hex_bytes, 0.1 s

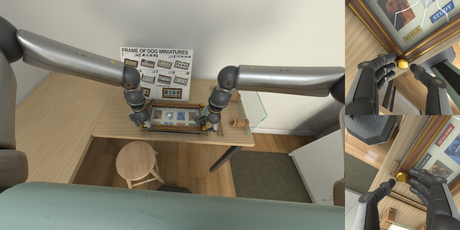R 175 588 346, -3 100 2, -54 -3 84, 31, tips 0 -25 144, 23 24 146, 0 24 146, -23 23 146. L -150 588 355, -2 100 2, 71 3 -70, 32, tips 0 26 145, 23 -24 146, 0 -24 147, -23 -24 147. Base. Head 4 54. Camera 646, 0 82 58, 100 0 0

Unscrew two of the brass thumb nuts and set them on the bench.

7FB7F38037FF7F4955C0A8008008008008008008008008008008008008037F4805801808952BF8800800800800800800800800800800800800800800800800800
